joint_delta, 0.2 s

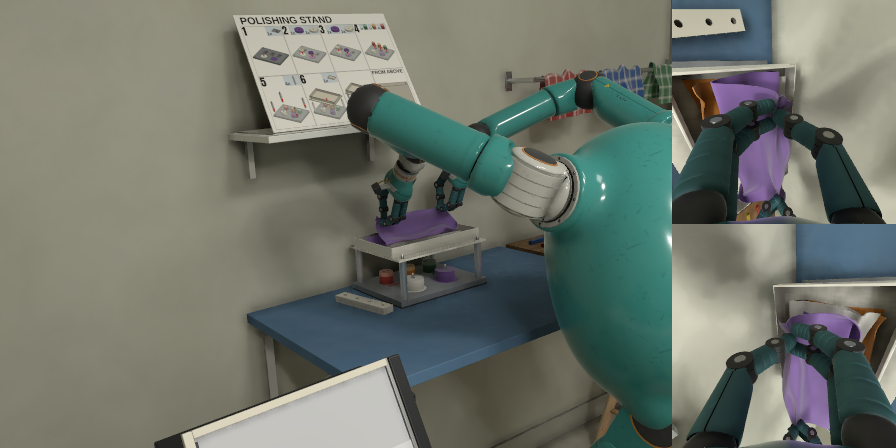R joints 132 46 -106 96 72 -60 -93, 640 -51 217, 64 0 -77, -77 0 -64, 0, tips 0 5 143, 12 16 146, -12 12 145. L joints 134 60 -112 105 -111 54 83, 633 143 215, 64 0 -77, 77 -1 64, 0, tips 0 -4 143, 12 -17 146, -12 -16 146. Torso joints 427. Base. Camera -725 1092 558, 84 -50 -21, -52 -85 -7

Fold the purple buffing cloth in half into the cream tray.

R481486504456527511461500t500504498i500494498m500498499 L484484503460532491462500t500496498i500504499m500505499 B500500500
